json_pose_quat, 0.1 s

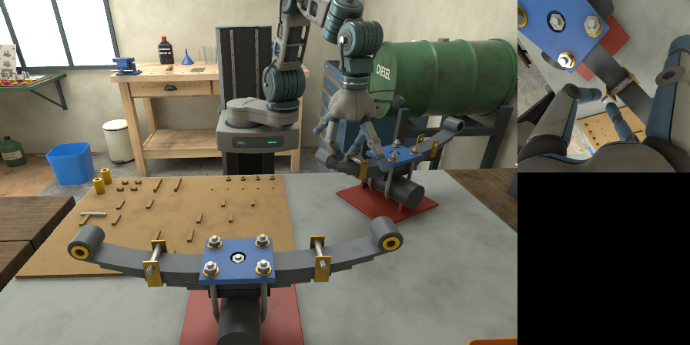R 497 260 159, 0 0 -100, 43 -90 0, 18, tips 0 -18 157, 124 0 138, 0 18 157, -123 0 138. Base. Camera 1216 36 487, -89 1 -46, 2 100 -2
{"arm": {"position": [0.497, 0.260, 0.159], "rotation": [0.001, -0.976, -0.220, 0.002], "gripper": 0.018, "thumb": [0.000, -0.018, 0.157], "index": [0.124, 0.000, 0.138], "middle": [0.000, 0.018, 0.157], "ring": [-0.123, 0.000, 0.138]}, "base": [0.000, 0.000, 0.000]}

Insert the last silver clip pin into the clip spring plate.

{"arm": {"position": [0.486, 0.255, 0.160], "rotation": [0.001, -0.975, -0.224, 0.002], "gripper": 0.017, "thumb": [0.000, -0.018, 0.158], "index": [0.124, 0.000, 0.139], "ring": [-0.124, 0.000, 0.138]}}
